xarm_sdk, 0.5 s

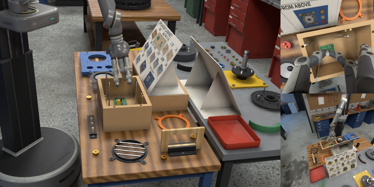R 672 61 977, 25 5 -97, 48 -87 8, 6, tips 0 -15 176, 30 108 170, 0 14 177, -30 98 175. Base. Camera 1523 -1221 1694, -45 76 -47, 85 53 5
arm.set_servo_cartesian([672.2, 61.3, 976.8, 175.5, -14.3, 29.9])
arm.set_gripper_position(35)
arm.move_thumb(0.0, -15.2, 175.5)
arm.move_index(30.3, 108.3, 170.1)
arm.move_middle(0.0, 14.4, 177.4)
arm.move_ring(-30.3, 98.2, 175.3)
base.move(0.0, 0.0, 0.0)

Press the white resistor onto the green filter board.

arm.set_servo_cartesian([684.8, 40.5, 879.7, 174.9, -14.6, 29.8])
arm.set_gripper_position(0)
arm.move_thumb(0.0, -5.4, 171.2)
arm.move_index(30.3, 108.5, 170.3)
arm.move_middle(0.0, -2.5, 170.6)
arm.move_ring(-30.3, 97.8, 175.4)
base.move(0.2, 0.0, 0.0)
